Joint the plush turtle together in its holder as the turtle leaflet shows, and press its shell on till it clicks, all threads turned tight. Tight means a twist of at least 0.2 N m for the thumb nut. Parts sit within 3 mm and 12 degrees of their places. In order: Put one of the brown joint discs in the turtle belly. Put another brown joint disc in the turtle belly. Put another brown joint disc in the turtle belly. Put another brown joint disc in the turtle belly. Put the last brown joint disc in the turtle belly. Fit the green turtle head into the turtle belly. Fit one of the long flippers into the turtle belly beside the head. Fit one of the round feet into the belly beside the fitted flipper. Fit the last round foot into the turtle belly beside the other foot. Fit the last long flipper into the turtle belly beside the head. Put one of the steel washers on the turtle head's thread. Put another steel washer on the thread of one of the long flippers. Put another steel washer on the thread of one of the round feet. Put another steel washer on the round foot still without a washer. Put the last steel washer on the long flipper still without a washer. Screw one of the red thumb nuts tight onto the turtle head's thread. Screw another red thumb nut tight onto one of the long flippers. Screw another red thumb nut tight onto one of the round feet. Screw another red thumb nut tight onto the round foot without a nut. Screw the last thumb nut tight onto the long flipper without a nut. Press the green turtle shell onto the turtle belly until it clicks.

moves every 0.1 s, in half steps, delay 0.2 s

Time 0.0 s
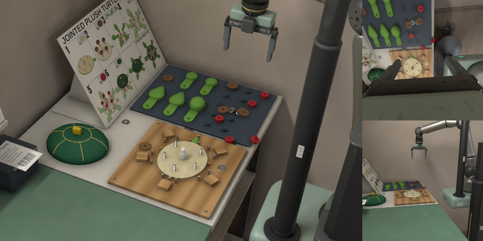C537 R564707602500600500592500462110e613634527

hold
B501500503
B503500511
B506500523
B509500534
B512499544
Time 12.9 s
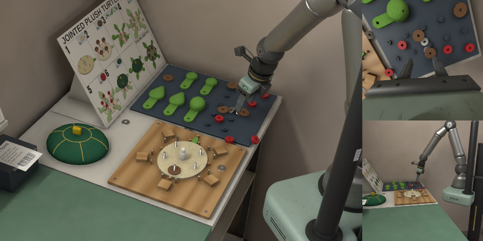C537 R573764623482596522571498570049e613637562

R502508506501504502500
hold
R500500500
R500502500500502500500
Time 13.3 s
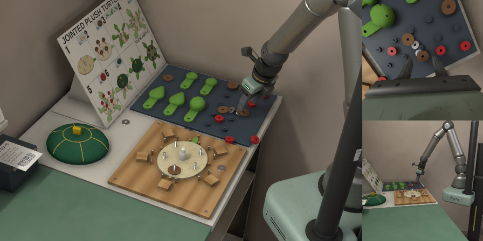C537 R573766625481595523574499568049e612638565

R496516501499510503500
R493532505499518503500
R492536507499514503500
R494530506
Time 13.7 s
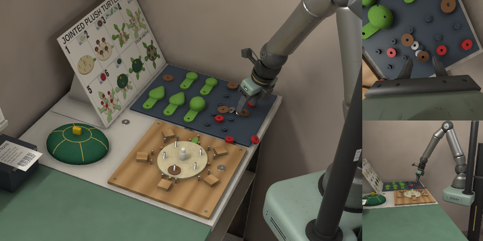C537 R573770625481595524578500562049e610639567

R499518504
R498506501
hold
R500500500500500500460
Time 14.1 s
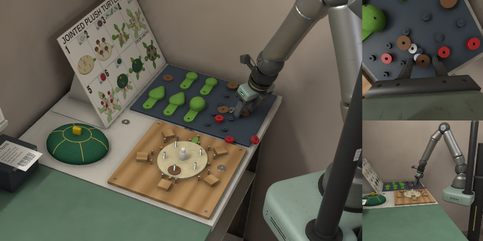C537 R572774626481595524580501560049e608641571

R500500500500500500460
R500500500500500500460
R500500500500500500490
R500500500500500500490
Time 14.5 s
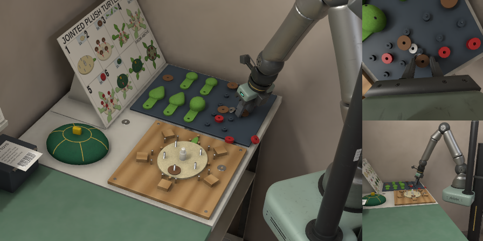C537 R572774626481595524580501560035e608641571

R500500500500500500490
hold
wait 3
R504472492
R503448478499496498500
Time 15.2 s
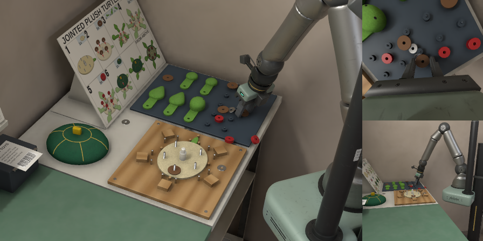C537 R572773626481595524580501560035e608641571

R486452448497488492500
R462472422496480489500
R447482410495478487500
R444488407493476487500
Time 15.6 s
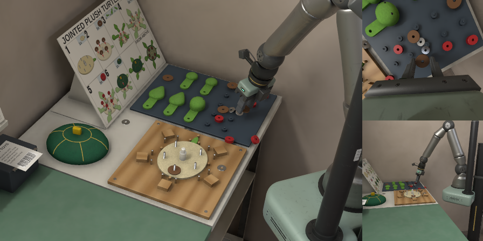C537 R568765616484596521574498567035e610637558

R443492405492476488500
R443490405492476490500
R441490406492474490500
R441490406492474490500
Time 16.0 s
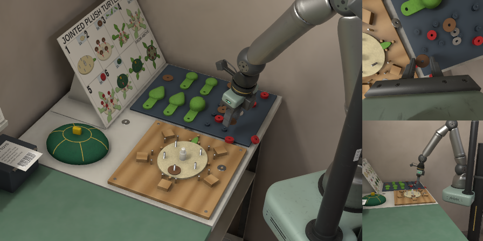C537 R556762595489598514561496579035e608636550

R443490405492476490500e478504474
R443490406492476490500e474506475
R441492406490476491500e474508481
R445494411491476493500
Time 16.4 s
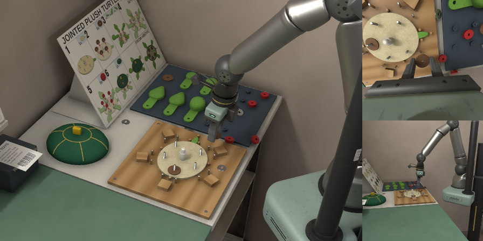C537 R541760571496600506542496591035e603636544

R458502430492480494500
R473512452494486496500
R486512477
R495504493498498501500
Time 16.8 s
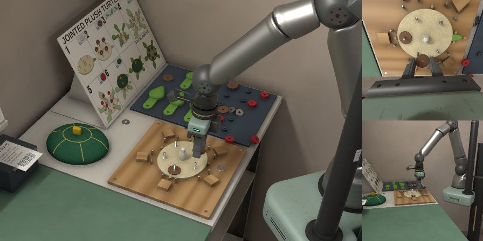C537 R534760558500600501530499595035e597639542

hold
hold
hold
hold
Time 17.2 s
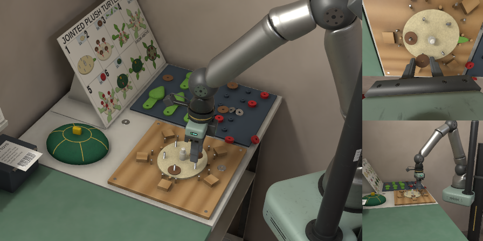C537 R533761557500600500529500596035e596639542

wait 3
R501510502513500500500
R501520502524500502500
R499522498525498504500
R500520500520500503500
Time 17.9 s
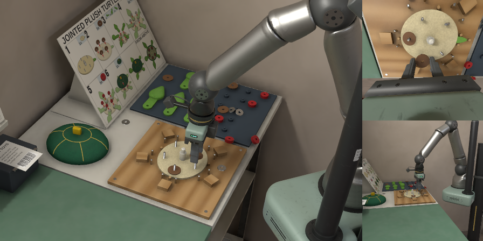C537 R533764558499599511529489595035e595639539

R500520500513500500500
R500518500
R500510500
hold
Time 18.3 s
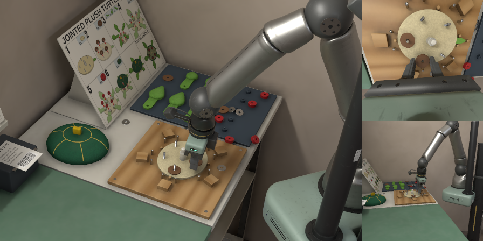C537 R533767558499598519529482594035e592641535

hold
hold
R500510500
R500518500
R500520500
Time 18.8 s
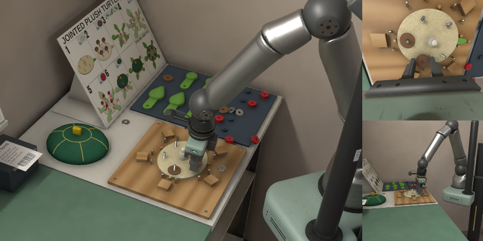C537 R533769557498598519529482594035e591641535

R500514500500500500510
R500508500500500500509
hold
hold
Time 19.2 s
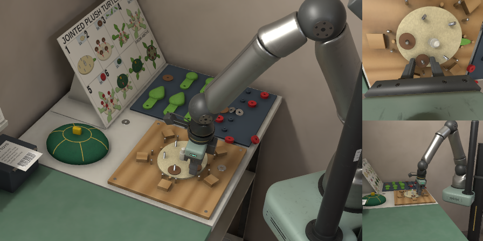C537 R533771558498598519529483594044e589642535

hold
R501508502
hold
hold
hold
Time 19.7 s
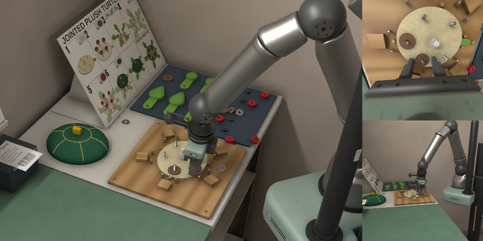C537 R533771557498598518529483594043e589642535

hold
hold
hold
hold
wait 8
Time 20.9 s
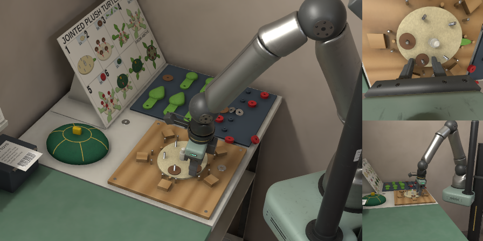C537 R533771557498598518529483594043e589642536

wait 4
R501504502502500499505
R500482500
R501456497
R507434514498502501500
R515432537496502499500
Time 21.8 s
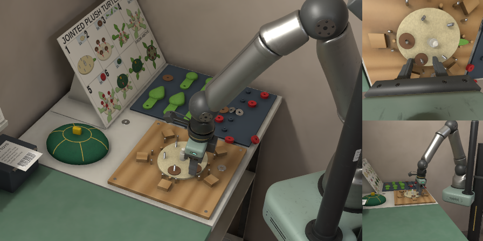C537 R533766557498598519529483594048e593640536

R523460566494500500500
R528492586494500500500
R531508595493502498500
R532510597493502498500
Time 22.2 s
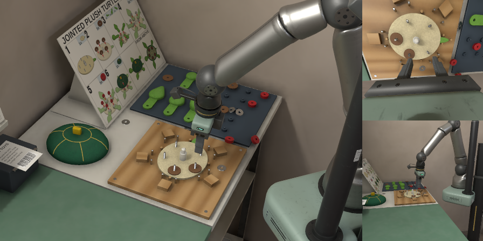C537 R538757570498599514529487595048e601637542

R532510597494500500500
R532512597496500499500
R531510595496500499500
R531510595494500500500
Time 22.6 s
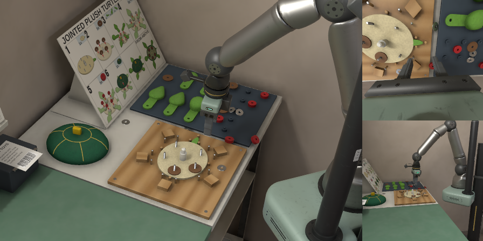C537 R545760592499600509530492595048e600638551

R532510597493502498500e484516546
R532510597495502498500e483518548
R531510595496500499500e487520553
R532510591494500500500
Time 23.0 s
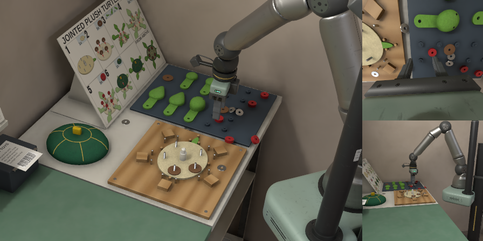C537 R552762613500600504530496595048e597642562

R522518569
R513526544498502501500
R507518521
R502506506500500500500
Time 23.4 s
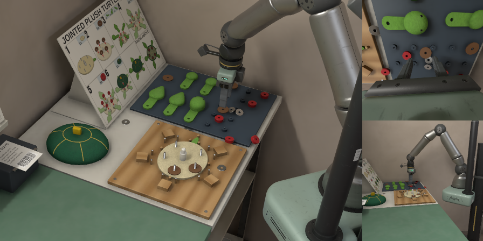C537 R557766629500600500531500595048e595647572

hold
hold
R498504501500486500460
R496510501500472500460
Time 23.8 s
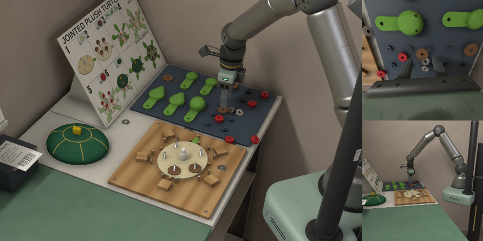C537 R558767629500600500529500596047e595647573

R494512500500468500467
R496510499500468500500
R497512499500472500500
R498516501500476500500
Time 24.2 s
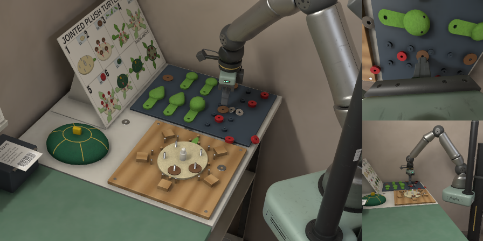C537 R557769629500600500506500600000e595648575

R498522501500486500500
R500524500
R499516498
R500504500
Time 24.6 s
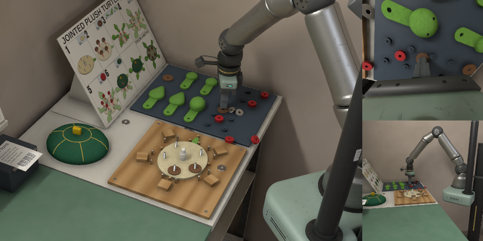C537 R556773629500600500497500600000e594650578

hold
hold
R499502498
R492504490
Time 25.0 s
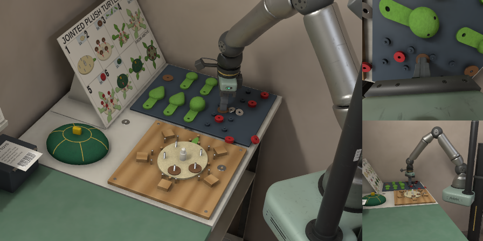C537 R556774629500600500497500600000e594650578

R488506483
R491506486
hold
hold
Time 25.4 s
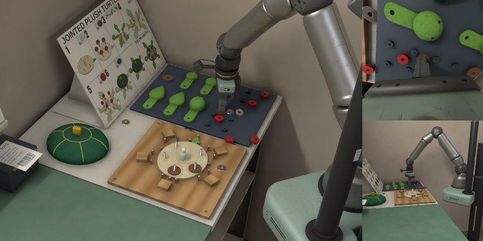C537 R555774627500600501497499600000e593650577

R499502498500500500540
R499492498500498500540
R499482498498490501540
R500478500500470500514
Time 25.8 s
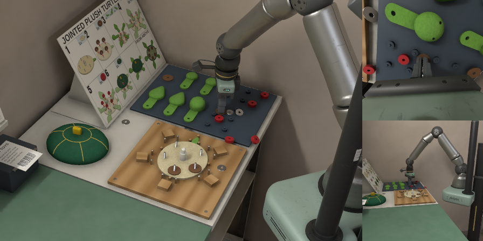C537 R555773627500600501497499600034e593650577

R500482500500450500500
R500486500500440500500
R501488502500438500500
R498486501500438500500
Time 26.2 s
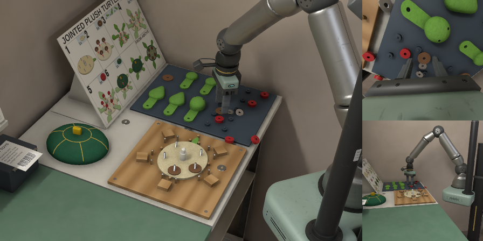C537 R555769627500600500459500591048e597648577

R498486501500444500500e511496500
R500492500500466500500
hold
hold
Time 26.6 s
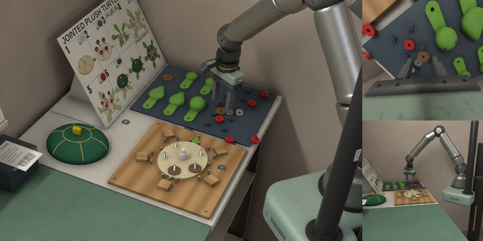C537 R554767627500600500431500573048e600647577

hold
hold
R501520504
R502538506
R501542504
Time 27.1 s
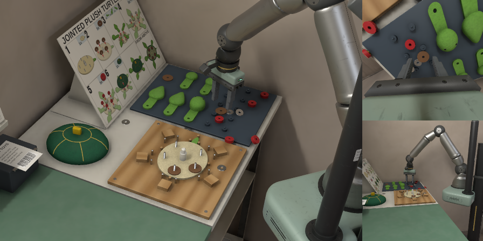C537 R555770627500600500431500573048e599648578

R502532499
R500518500
hold
R500502500500500500460
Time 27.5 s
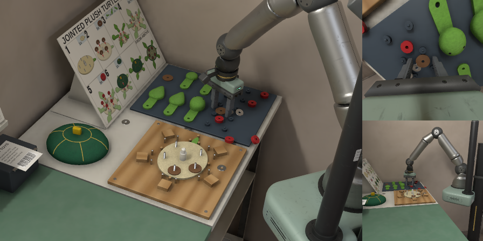C537 R555775628500600500431500573048e597651582

R500502500500500500460
R500502500500500500464
hold
hold
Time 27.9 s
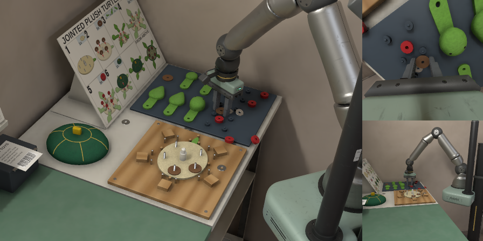C537 R555775628500600500431500573033e597651582

hold
R500476500
R498454494
R488450466
R479462433
R471474413
